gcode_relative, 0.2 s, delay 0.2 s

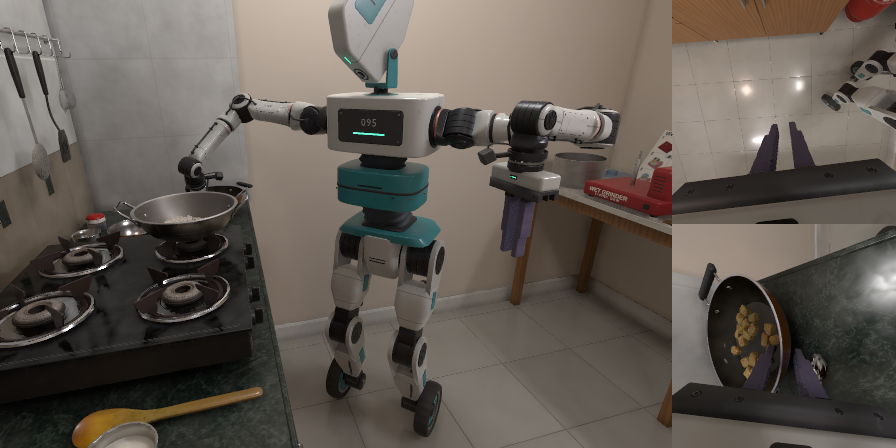R 172 -681 40, -50 -33 -80, 67 44 -60, 36. L 370 437 199, 0 0 -100, -64 -76 0, 20. Base. Camera 1189 500 545, -80 -47 -36, -50 86 -2

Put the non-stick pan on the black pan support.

T1 G91 G1 X0.0 Y0.0 Z0.0 A0.0 B0.0 C0.0 S2.9
